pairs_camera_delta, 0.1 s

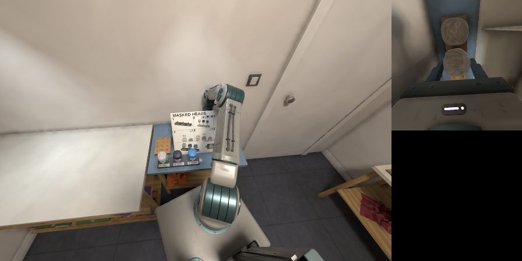R 95 -92 1050, -1 66 76, 13 75 -65, 65. Camera 817, 0 -66 -75

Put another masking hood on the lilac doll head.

position x=-1 y=-33 z=-42 rotation rx=-0.1 ry=+0.0 rz=+0.0 grip=-1
